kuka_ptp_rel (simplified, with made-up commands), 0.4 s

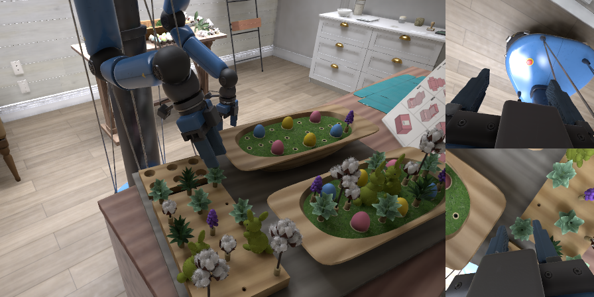R joints 11 -4 114 12 -88 -26, 489 -249 932, 41 13 -90, 30 -95 0, 42. L joints 2 -29 92 0 -62 -2, 197 220 682, 0 0 -100, 0 -100 0, 94. Torso joints 755. Base. Camera 826 -700 1339, -47 68 -57, 81 59 2

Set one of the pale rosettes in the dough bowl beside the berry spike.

R: PTP_REL {A1 0.32, A2 -0.26, A3 -0.43, A4 0.16, A5 0.63, A6 -0.41}
L: PTP_REL {A1 -0.11, A2 -0.05, A3 0.06, A4 -0.02, A5 0.01, A6 0.12}
